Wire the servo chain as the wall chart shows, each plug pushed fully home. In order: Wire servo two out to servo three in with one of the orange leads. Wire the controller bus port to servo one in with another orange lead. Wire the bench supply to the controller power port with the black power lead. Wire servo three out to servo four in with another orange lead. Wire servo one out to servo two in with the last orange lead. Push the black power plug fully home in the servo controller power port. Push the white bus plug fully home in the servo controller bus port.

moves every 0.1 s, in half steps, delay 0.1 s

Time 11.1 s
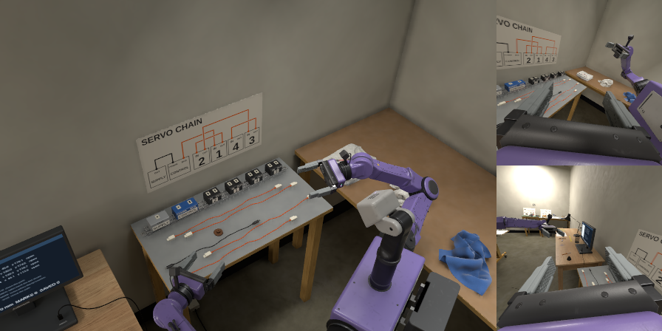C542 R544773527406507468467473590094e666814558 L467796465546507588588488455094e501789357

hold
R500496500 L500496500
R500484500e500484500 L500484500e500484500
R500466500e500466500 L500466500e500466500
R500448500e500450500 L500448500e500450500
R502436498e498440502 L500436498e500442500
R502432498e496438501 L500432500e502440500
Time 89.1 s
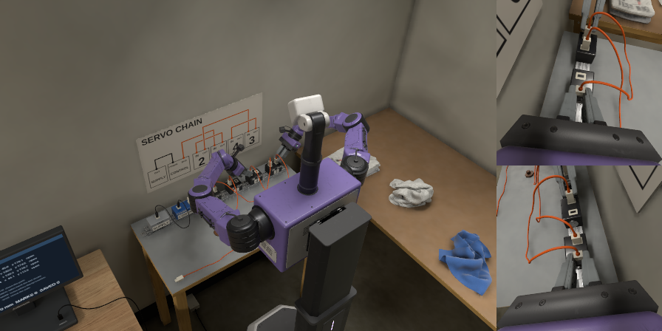C542 R532869664444574463445500584016e609788626 L499869641557573538555500417016e454807541

R500500502500500500500 L500500502500500500500
hold
hold
hold
R500500500 L500500500
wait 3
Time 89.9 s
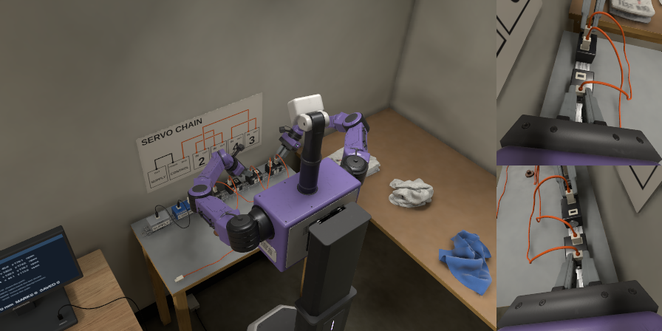C542 R532869664444574463445500583016e609788626 L499869641557573538555500417016e454807541

R500500500500500500514 L500500500500500500515
R500500500500500500510 L500500500500500500510
hold
R502498500 L496498498
R508494503 L493494495
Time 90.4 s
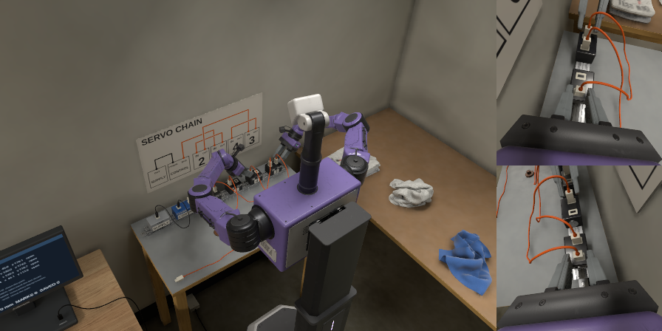C542 R532869664444574463445500583030e609788626 L499869642557573538555500417026e454807541

R513484506 L485478490
R515468510 L481458488
R511452511510500497500 L472438484503500510500
R504438513525500497500 L456426480507500523500
R496432512539502495500 L439426474512498536500
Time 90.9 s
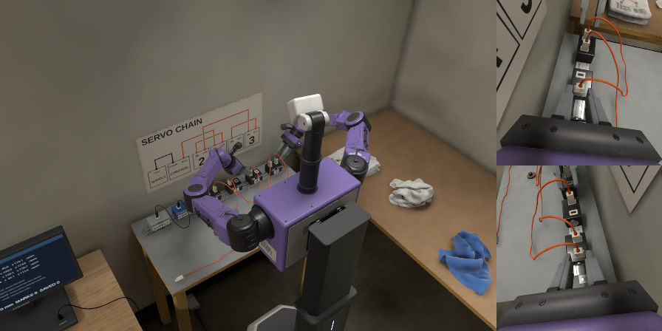C542 R534865665444575464445500584026e611786626 L496863640556573538556501417026e449804538

R487428506545504496500 L426432466513496544500
R478430499547504494500 L417442459512494546500
R469434490547506494500 L411450454512494546500
R464440479545508494500 L406460448512492546500
R462446469545510494500 L403468441512490546500
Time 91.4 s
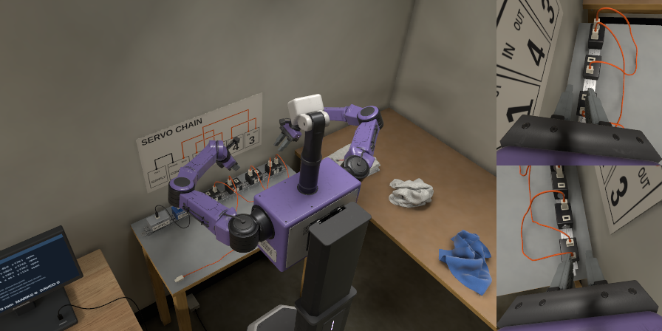C542 R531849666447585493447474580026e623774621 L479849632529583547554527420026e435783527

R463452455545512492500 L400476429510488546500
R467462443546514490500 L399484421508486545500
R473474430542516489500 L399490410504484545500
R480486419540518487500 L402496401503480543500
R491498414538520485500 L405502391499478542500
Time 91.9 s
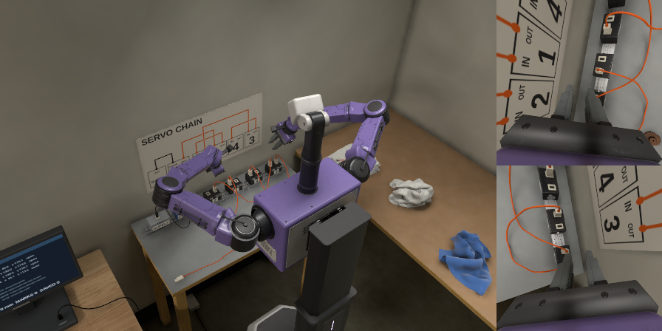C542 R524841655453585525451452573026e624763617 L458844616497584554548549427026e428770511

R499506411535522482500 L412506382497478540500
R507512410531522480500 L421510375491476537500
R513520411525524477500 L428514370488476533500
R520526410521522475500 L436520367482474530500e493484443
R524532410516524472500 L443524364476474527500
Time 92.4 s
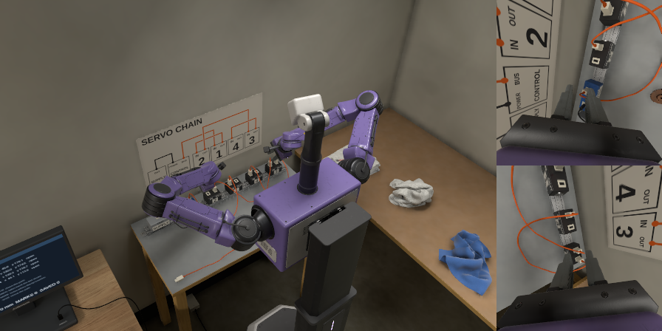C542 R525843636471582550455442568026e609752618 L442846591467581548545559433026e425764496

R528534409510522467500 L449526360471476524500
R530538409505522462500 L456528357465476522500
R532540409501520460500 L462530356461478519500
R533540412497520457500 L468532359458478517500
R535540416496518455500 L471532361454480514500
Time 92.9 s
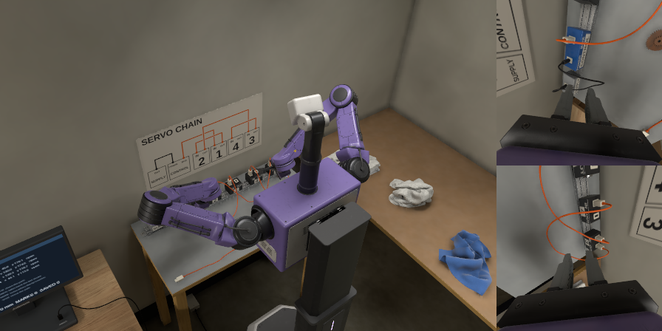C542 R531850617500582558452449571026e581748616 L432851562448582524548552429026e425761487

R534540420492516455500 L477532368452482512500
R534540424490514454500 L482534371450484510500
R533540428487512456500 L485534377451486508500
R533540432487510456500 L491534382451488508500
R533542434485508456500 L492536386451490508500
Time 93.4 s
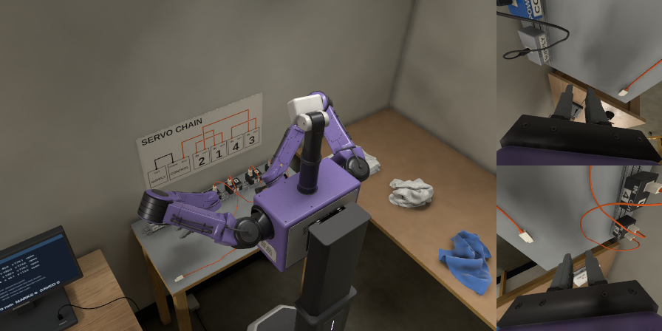C542 R538859601532579552447470579026e560755612 L428858535441580491553531421026e427758488

R532542438486506454500 L498540389449494508500
R532542440484504454500 L502544393449494506500e499522556
R529540447487502460500 L506544408455496504500
R523536459490502470500 L507540426467498504500
R518530470494500483500 L509534449480500501500
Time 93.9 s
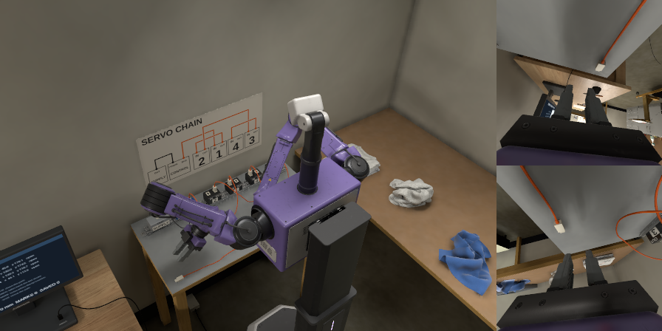C542 R545867589558569543444495583026e547768608 L428867513439570463556505417026e427762499

R512522481 L511528465
R508516487498500498500 L509520479
R505510493 L505512489
hold
hold
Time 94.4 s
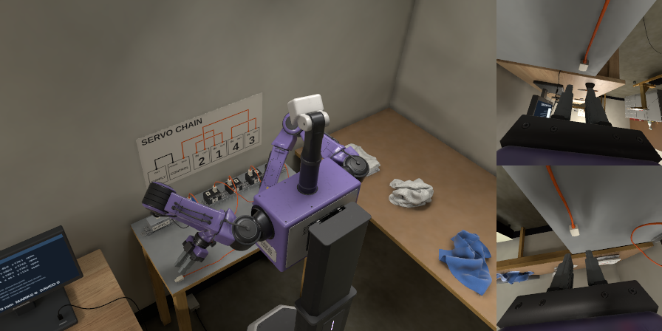C542 R547871585562567542444500583026e544771607 L430871507438567459555500417026e426765501

R500500500 L502502500
hold
hold
R500502500 L500502500
R500516500 L500514500
R500532500 L500530502500500502500
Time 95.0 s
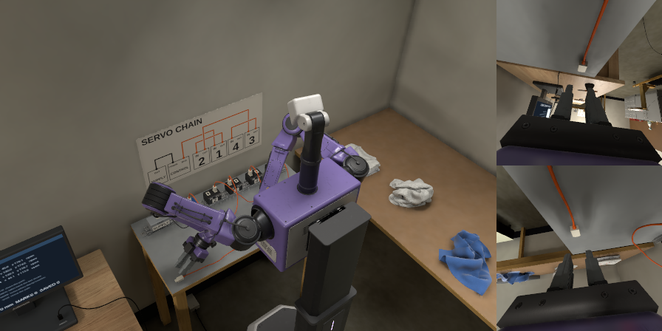C542 R547872585562567542444500583026e544772607 L430872507438567459556500417026e426766501

R500550500 L500548502
R498558502500500502500 L498556502
R500554502 L500552500
R500542500 L500542500
R500528498 L502528500
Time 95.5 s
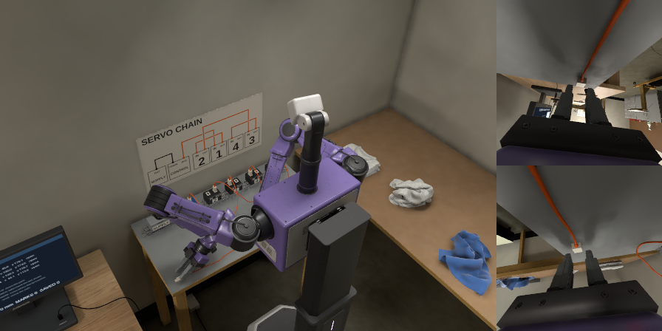C542 R547883585562567542444500583026e542780606 L430882507438566458556500417026e426775507

R500516498 L500518500
R500508500
hold
hold
hold
R500500500500500500474 L500500500502500500474
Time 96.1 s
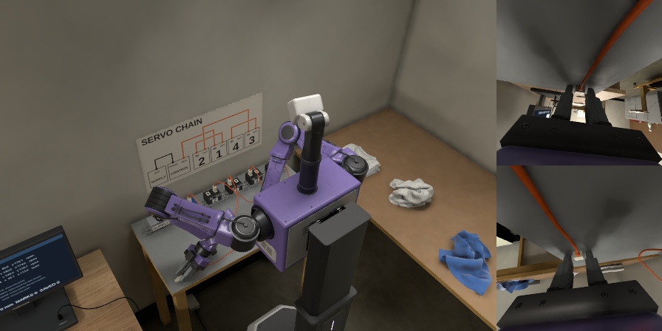C542 R547885585561567542444500583026e541782606 L430885507438567459556500417026e426777508

hold
L500500500
hold
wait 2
R500498500 L502496500
R500488500500500502500 L502484502500500498500
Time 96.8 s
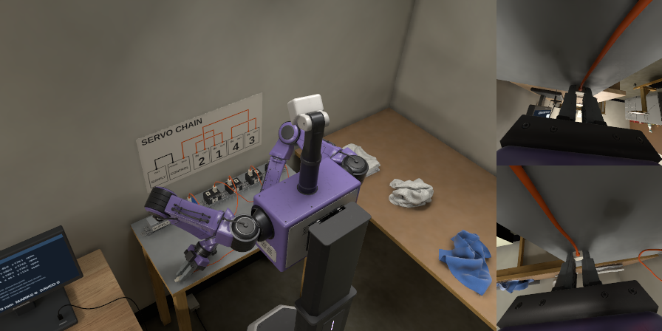C542 R547885585561567542444500583016e541782606 L430885507438567459556501417016e426777508

R498476502501500506500 L503470506504500497500
R491464507504500519500 L506456519511500491500
R482456512508500533500 L510450532520500486500
R476454517509498541500 L516450546527502481500
R469456520508496545500 L519454555531502480500
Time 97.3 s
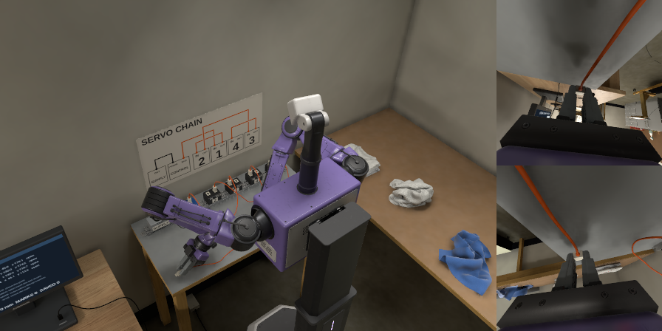C542 R545879586553573543445491583016e544777608 L431878511442573464556504417016e425770502

R464458526508494545500 L520460563531504478500e495476415
R458460529508492547500 L521464569531504478500
R454462532506490547500 L521468573531504476500
R451464534504488547500 L522470577531504476500
R449466538502486545500 L524470582532506474500
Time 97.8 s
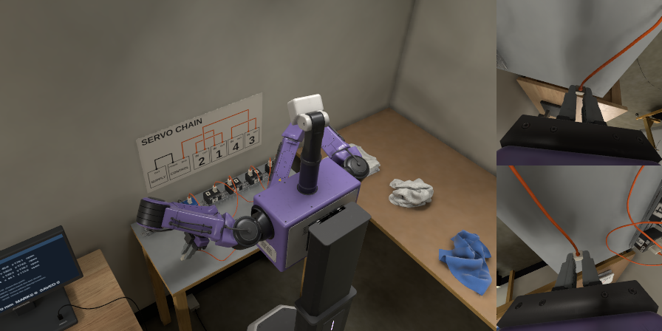C542 R536870592520585549448467578016e557762614 L436869526456589486555514418016e424765482

R447466540500484544500 L527470586530508472500
R442466541496482544500 L527470590530508470500
R440466541492480543500 L528470594531508466500
R438466543487480541500 L528470598531508464500
R438466543483478538500 L530470601529510461500
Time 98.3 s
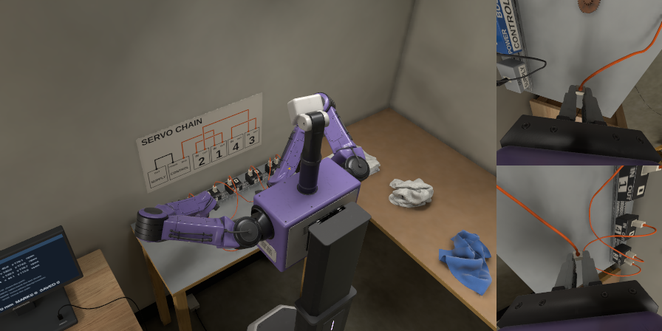C542 R523863601487588547451453574016e573756619 L441863545476597508555520419016e424767474

R438468543477478535500 L530470601525510461500
R440470541472478533500 L530472599523510459500
R443472539466480528500 L530472597521510458500
R445472537463480523500 L529472592519508458500
R447472536461482521500 L527472588517508460500
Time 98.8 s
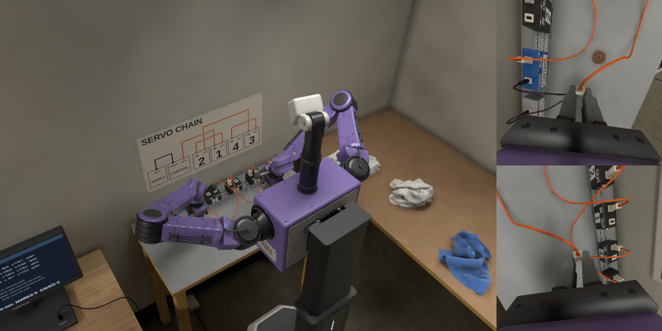C542 R512857608464589527450457575016e592759623 L447857563502597524554519418016e423770476

R449474534459484519500 L526474584515506460500
R452476532456488517500 L524476582513506459500
R454476530456490517500 L524478580511504461500
R454478530454492514500 L522480577509504461500
R454480528454492514500 L523482575509504463500
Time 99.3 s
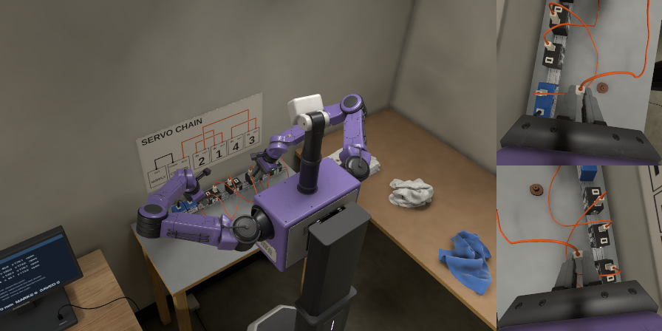C542 R502852615452587496447474580016e602764624 L452852581530590532555511417016e422773484

R456484529452494512500 L521486573509502463500
R458488527454494512500 L521488569509502463500
R465492524460496511500 L519496559506500469500
R470498516468498510500 L514500548505500474500
R478504511481500506500 L510508535504500484500
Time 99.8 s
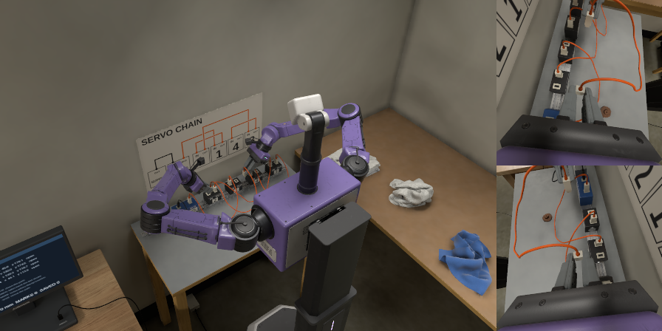C542 R493849621445576466444497583016e601779627 L456849596553577536555501417016e422781496

R485510508 L507512525
R491510505 L506512515
R496510501 L503510508
R498504502500500500500
hold
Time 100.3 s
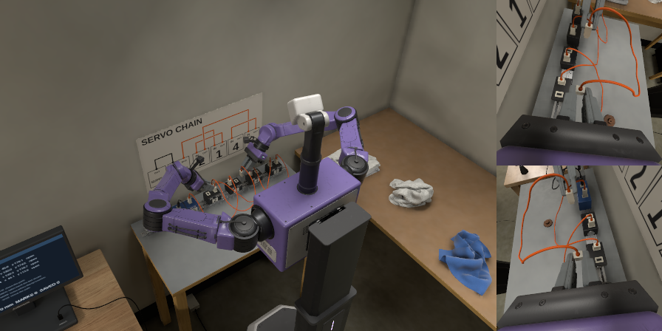C542 R490851622444574463445500583016e599782628 L457851600556574537555500417016e423783500

hold
hold
hold
hold
hold
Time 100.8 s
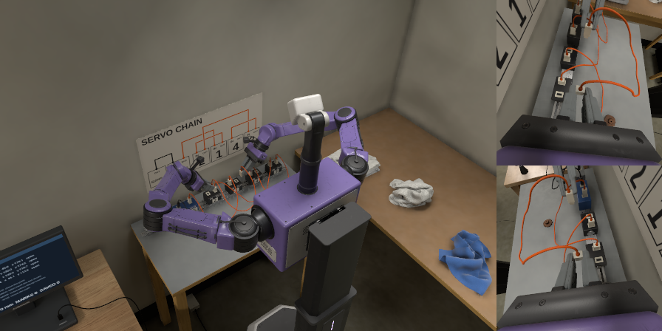C542 R490851622445574463445500583016e599782628 L457851600556574537555500417016e423784500

R488504517 L488504519
R475512535 L477510535
R465530550500500502500 L467530552
R465550552 L467548554
R475562537 L475560539500500500500
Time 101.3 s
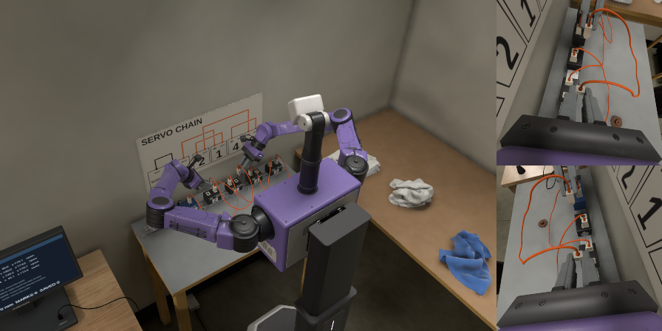C542 R486853628445574462444500583016e594784628 L453853605556574537555500417016e424785504

R487560521 L485558522
R495550505 L495550507
R500540500 L498540500
R500528500 L500528500500500500500
R500520500 L498520500
